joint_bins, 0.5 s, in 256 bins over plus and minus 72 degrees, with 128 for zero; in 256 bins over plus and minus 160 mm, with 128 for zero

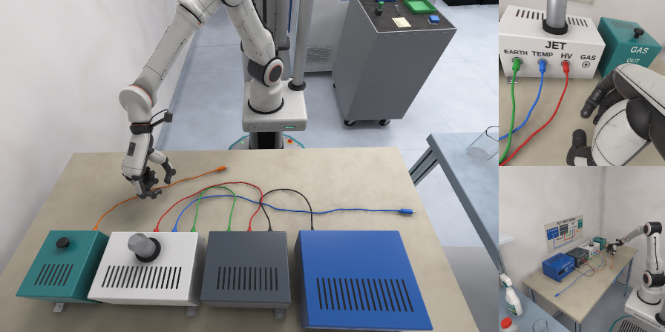R joints 48 18 107 42 42 -63, 569 -339 906, 16 32 -93, 89 -46 0, 10, tips 24 44 155, 25 89 157, 9 62 105, -14 57 94, -30 55 85. Torso joints 427. Base. Camera 955 -2 1564, -58 -7 -81, -3 100 -6

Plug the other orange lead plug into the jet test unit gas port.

131 124 135 119 156 90 18 128 128 128 128 128 128 128 128 128 128 128 128 128 128 128 128 128 128 128
